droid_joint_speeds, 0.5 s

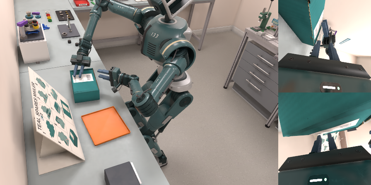R joints 107 35 -139 99 -123 -15 36, 530 -51 93, 35 80 -49, -92 40 -1, 21. L joints 69 40 -114 131 139 59 -161, 403 -4 119, 75 -65 -9, 12 0 99, 27. Torso joints 349. Base. Camera 589 1096 915, -29 -71 -64, -95 31 8

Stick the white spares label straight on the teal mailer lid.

[-0.28, 0.42, 0.44, 0.47, 0.04, 0.48, -0.39, 0.73, 0.14, 0.49, -0.06, 0.30, -0.07, -0.21, 0.04, 0.64, 0.000, 0.000, 0.000, 0.000]
